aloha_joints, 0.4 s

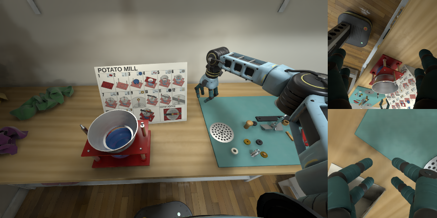R joints 89 41 -98 63 -86 82 -9, 586 -309 937, -1 1 -100, -87 -50 0, 29, tips 19 -23 131, 19 23 131, -19 23 131, -19 -23 131. L joints 93 116 -59 113 -63 116 28, 248 473 1162, 8 -22 -97, 93 36 0, 112, tips 19 66 131, 19 -66 131, -19 -66 131, -19 66 131. Torso joints 715. Base. Camera 130 -12 1412, 64 -11 -76, -16 -99 0
[1.626, 2.029, -1.032, 1.968, -1.095, 2.018, 0.489, 1.00, 0.019, 0.066, 0.131, 0.019, -0.066, 0.131, -0.019, -0.066, 0.131, -0.019, 0.066, 0.131, 1.559, 0.718, -1.710, 1.094, -1.497, 1.440, -0.155, 0.26, 0.019, -0.023, 0.131, 0.019, 0.023, 0.131, -0.019, 0.023, 0.131, -0.019, -0.023, 0.131, 0.715, 0.000, 0.000, 0.000]

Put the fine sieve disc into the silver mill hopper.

[1.626, 2.029, -1.032, 1.968, -1.095, 2.018, 0.489, 1.00, 0.019, 0.066, 0.131, 0.019, -0.066, 0.131, -0.019, -0.066, 0.131, -0.019, 0.066, 0.131, 1.503, 0.705, -1.719, 1.076, -1.514, 1.375, -0.158, 0.26, 0.019, -0.023, 0.131, 0.019, 0.023, 0.131, -0.019, 0.023, 0.131, -0.019, -0.023, 0.131, 0.715, 0.000, 0.000, 0.000]
